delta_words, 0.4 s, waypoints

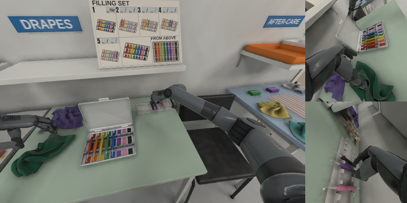R 21 497 627, -10 87 49, -98 -17 10, 4, tips 16 31 123, 25 61 125, 6 44 75, -13 40 67. L -484 411 277, 1 100 -1, -73 0 -69, 94, tips 17 9 123, 29 -102 125, 6 -102 125, -18 -102 121. Base. Head -8 38. Camera 1322, 0 62 79, 100 0 0

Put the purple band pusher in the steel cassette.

R right 1 down 16 near 1 close 1t500501500i500500499m500500501r500500501 L close 1t500500500i500500500m500500500r500500500 E500500
